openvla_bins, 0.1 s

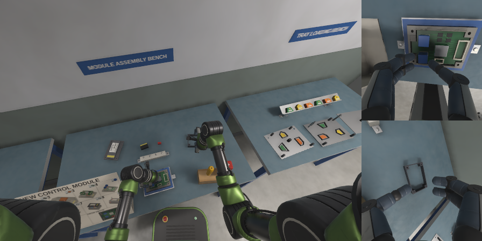R 91 106 877, -17 -1 99, 14 -99 1, 38, tips 0 -28 129, 12 27 131, -12 27 131. L -168 357 844, -11 58 80, 97 -11 21, 27, tips 0 22 145, 12 -22 147, -12 -22 147. Base. Camera 968, 0 -58 -82

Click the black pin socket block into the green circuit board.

128 128 128 128 128 128 76 128 128 128 128 128 128 128 128 128 128 128 128 128 128 128 60 128 128 128 128 128 128 128 128 128 128 128 128
